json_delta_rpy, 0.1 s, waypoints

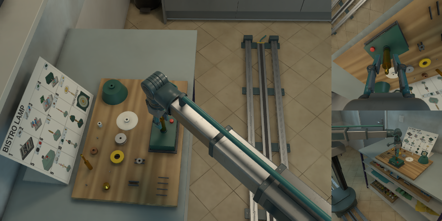R 553 573 142, 0 0 -100, -87 49 0, 32. Base. Camera -57 397 1218, 52 13 -85, 12 -99 -8

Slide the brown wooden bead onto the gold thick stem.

{"arm": {"position": {"x": 0.0, "y": 0.0, "z": 50.0}, "rotation": {"roll": 0.0, "pitch": 0.0, "yaw": 18.4}}, "base": {"forward": -0.5, "left": 0.0, "turn_left": 0.0}}
